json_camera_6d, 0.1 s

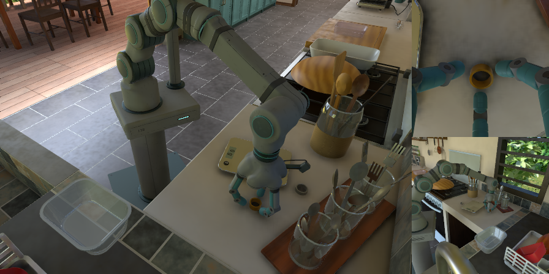R 141 180 749, -1 77 64, -52 54 -66, 49, tips 0 -34 179, 29 17 179, -29 17 179. Camera 640, 1 -77 -64
{"arm": {"position": [0.141, 0.180, 0.749], "rotation": [0.853, 0.340, -0.395, -0.521, 0.544, -0.658], "gripper": 0.049, "thumb": [0.000, -0.034, 0.179], "index": [0.029, 0.017, 0.179], "middle": [-0.029, 0.017, 0.179]}}

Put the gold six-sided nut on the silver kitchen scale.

{"arm": {"position": [0.141, 0.185, 0.753], "rotation": [0.853, 0.340, -0.395, -0.521, 0.544, -0.658], "gripper": 0.049, "thumb": [0.000, -0.035, 0.179], "index": [0.030, 0.017, 0.179], "middle": [-0.030, 0.017, 0.179]}}
